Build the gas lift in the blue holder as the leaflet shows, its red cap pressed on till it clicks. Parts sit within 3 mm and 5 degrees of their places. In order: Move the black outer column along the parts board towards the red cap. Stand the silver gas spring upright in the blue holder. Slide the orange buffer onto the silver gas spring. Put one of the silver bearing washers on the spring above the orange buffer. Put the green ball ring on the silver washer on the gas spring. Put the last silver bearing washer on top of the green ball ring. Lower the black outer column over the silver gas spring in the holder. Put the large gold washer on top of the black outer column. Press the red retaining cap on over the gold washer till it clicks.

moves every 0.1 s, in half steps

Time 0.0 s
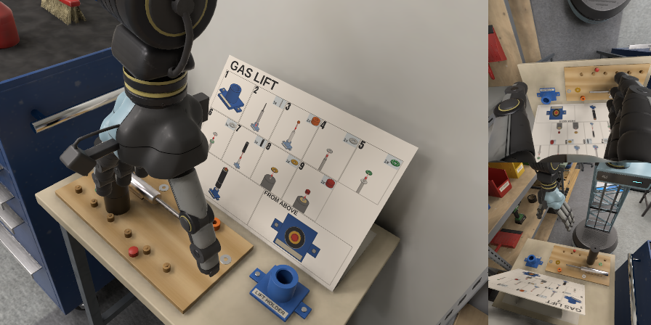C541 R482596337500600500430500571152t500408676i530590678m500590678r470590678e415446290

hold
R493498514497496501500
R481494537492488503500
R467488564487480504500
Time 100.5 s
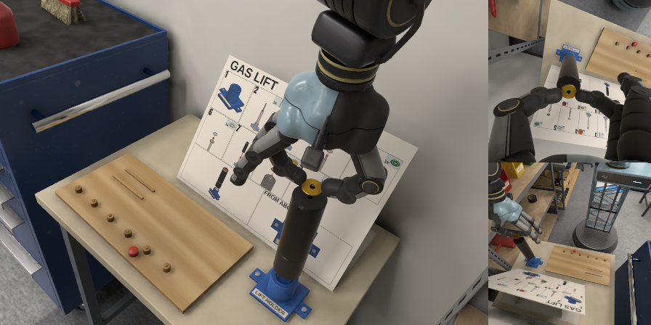C541 R531589348505599511409500542021t500475658i530595676m500519660r470595676e442471281

R500508500
R501506503
R502506505
R502506505
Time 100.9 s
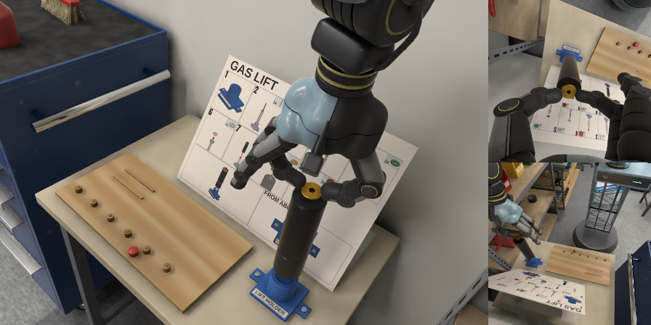C541 R531591348505599511409500542021t500475658i530595676m500519660r470595676e443472282

R503504504
R501504503
R501504503497500501500
R500504500494500504500
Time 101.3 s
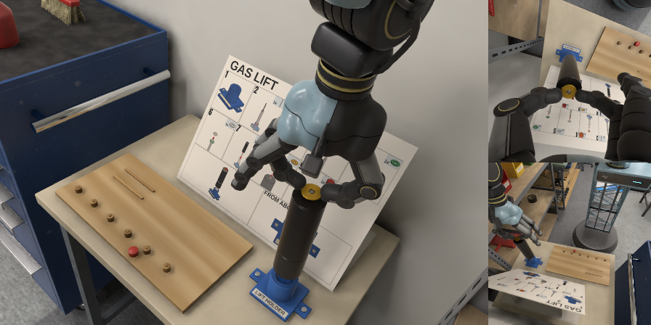C541 R532592349505599510409500542021t500475658i530595676m500519661r470595676e443473283

R500504500491500504500
R498504499488500505500
R498504499487500504500
R499504502489500504500
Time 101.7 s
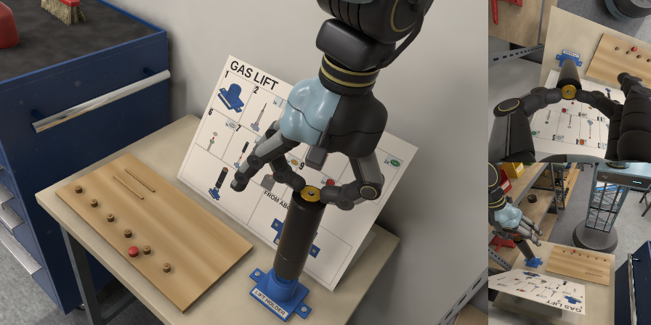C541 R532593348502600504409500542021t500476658i530595676m500519660r470595676e445475288

hold
hold
R500498500
Rm500489494
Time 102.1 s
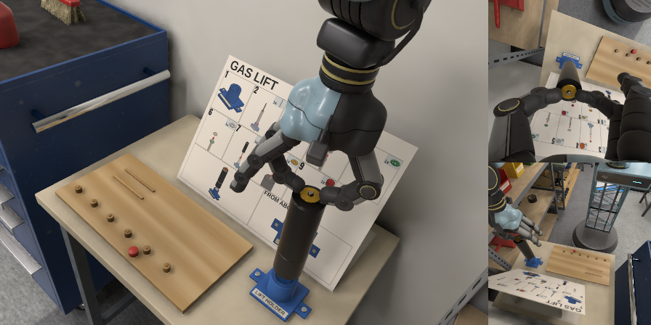C541 R532594348500600500409500542021t500476658i530595676m500519660r470595676e445476289

Rt500504498m500493496
R500500500t500501499m500498499
R500502500t500499500m500501500
hold
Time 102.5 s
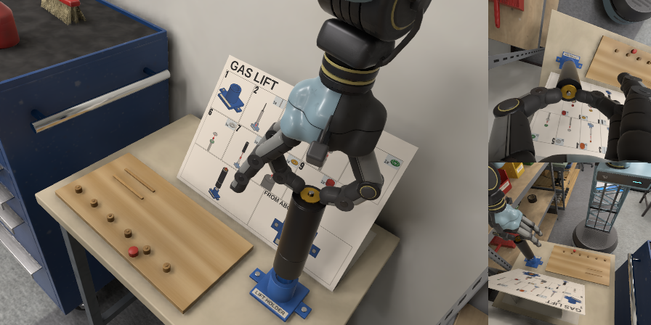C541 R532594348500600500409500542021t500475658i530595676m500519660r470595676e445476289

Rt500498500m500502500
Rt500497500i500511494m500505500r500511494
Rt500496500i500517491m500506500r500517491
Rt500498500i500517490r500517490
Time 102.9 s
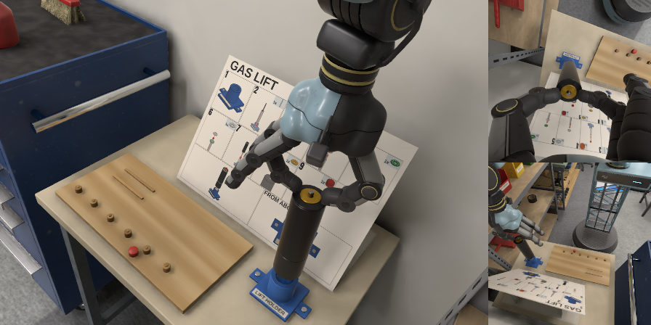C541 R532594348500600500409500542027t500473658i530603672m500523660r470603672e445476289

Ri500516489r500516490
R494496490i500514489r500514490
R484490470i500511492r500511492
R465496462500508500500t500504500i500508494m500496499r500506495
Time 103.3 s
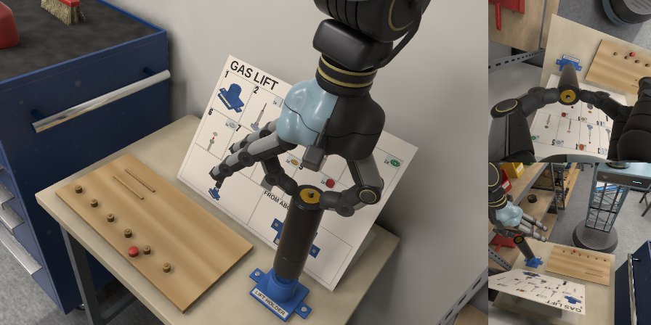C541 R529593344501600500410500543031t500472658i530623658m500526660r470623659e444473287

R442518477500524500500t500504499i500502499m500494498r500502498
R429540502499534502500t500501500i500501499m500499500r500502498
R428550518499536502500m500499500e485482517
R431552521499538502500t500505498i500498501m500492497r500498502
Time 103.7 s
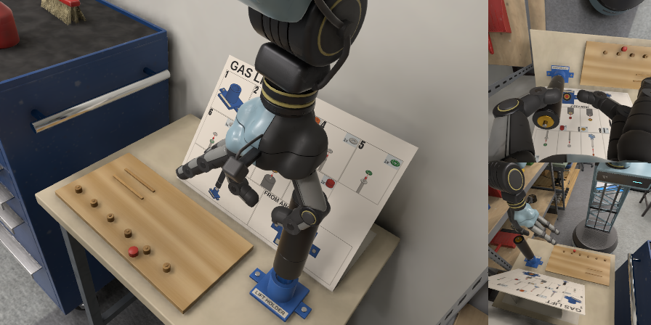C541 R515602345500600500423500564025t500474658i530624657m500523660r470624657e439467288

R431552521500538500500t500500501i500500499m500499500r500501499
R430552527500538500500t500501500i500501499m500499500
R431554526501538503500t500500501m500503502r500501499
R432554524501538503500r500503498
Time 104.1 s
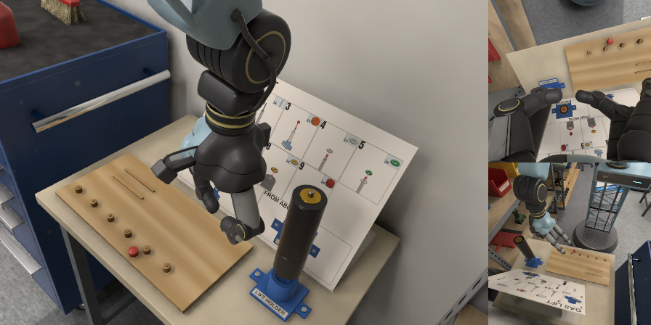C541 R502612350500600500442500582021t500476658i530625656m500520659r470623659e436465296

R430552523500538500500
R429552525500538500500r500502498
R432552524500538500500
R433554522500538500500
